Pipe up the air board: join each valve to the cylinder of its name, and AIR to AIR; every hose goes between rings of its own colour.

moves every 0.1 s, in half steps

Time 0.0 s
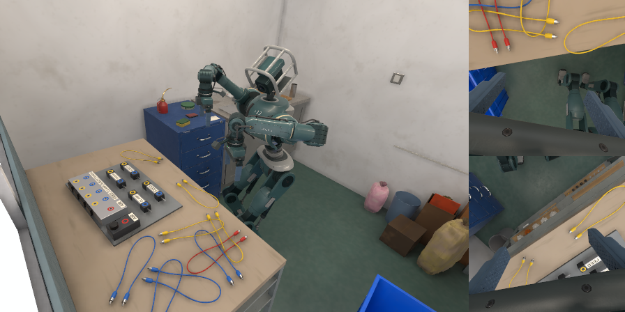C531 R475626539500600500535500406110e478582613 L512643461500600500465500594110e587595463

hold
B501503506
B505509520
B509518538
B512526552
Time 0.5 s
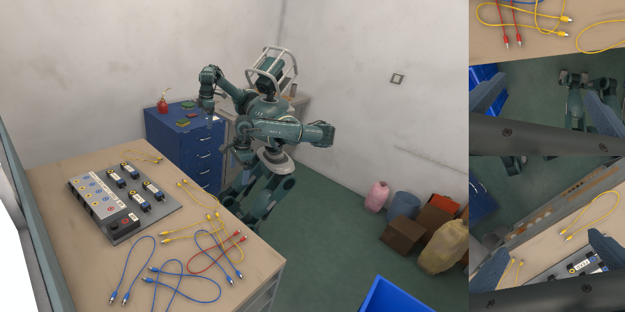C531 R478626528500600500541500409110e476582605 L521643453500600500459500591110e593595461

B513530558
B513528556
B511522546
B507514529
B503506514
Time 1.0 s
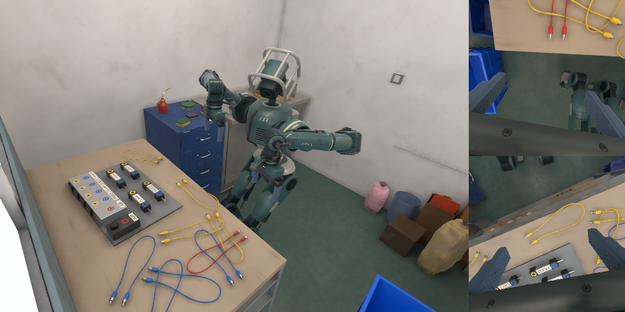C531 R489626501500600501555501417110e474582575 L543643434499600501445499583110e614595453

B505506516
B511513532
B517522550
B520527559
B520527559
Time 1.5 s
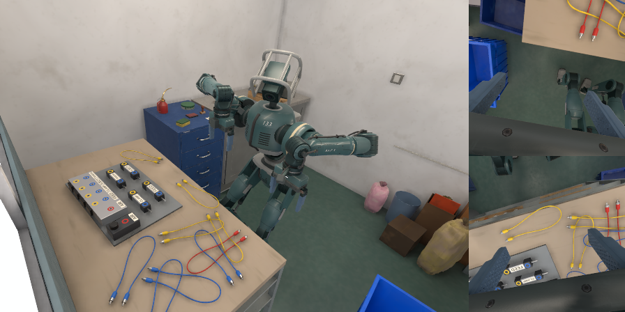C531 R499626479500600501567500426110e474582553 L563643421499600500433499574110e629595451

B516522550
B511514533
B505506515
B506504515
B512509529
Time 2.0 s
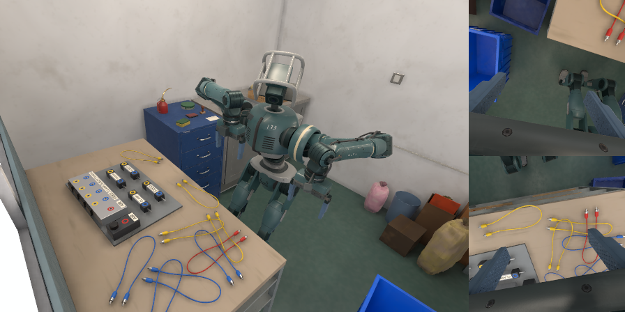C531 R508625466500600500574500433110e476582534 L577642414499600500426500567110e641595450

B519516548
B524520558
B525520560
B522517552
B515512538
